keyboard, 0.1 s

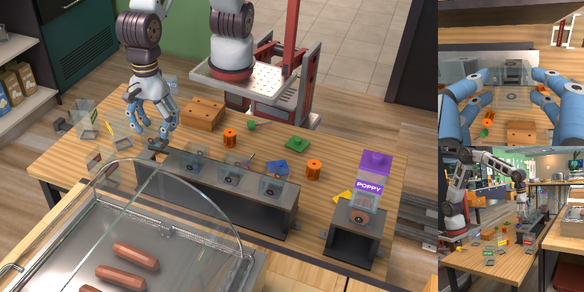R -167 672 855, 5 99 -11, -91 9 40, 51, tips 18 -33 146, 18 34 146, -18 34 146, -18 -34 146. Base. Camera 865, -1 65 76, 100 1 0

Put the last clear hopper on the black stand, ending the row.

> f5 x15
